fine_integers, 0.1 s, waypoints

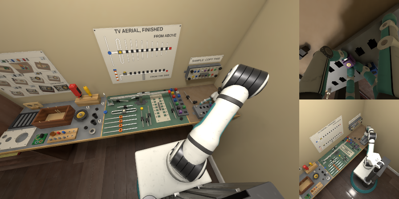R 410 -478 49, 0 3 -100, -100 8 1, 26, tips 0 -21 144, 100 -32 140, 8 19 144, -9 19 145, -90 -29 145. Base. Camera 17 166 758, 63 -14 -77, -23 -97 0
41001,-47827,4928,-21248,22921,361,2588,0,-2087,14449,9978,-3246,14011,801,1935,14426,-871,1912,14459,-8952,-2889,14470,0,0,0

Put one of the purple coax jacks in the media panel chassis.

41283,-46546,7908,-21250,22924,348,3101,0,-2247,14544,11278,-3646,12911,1312,1797,14546,-1285,1779,14579,-11153,-3638,12997,-3,18,2
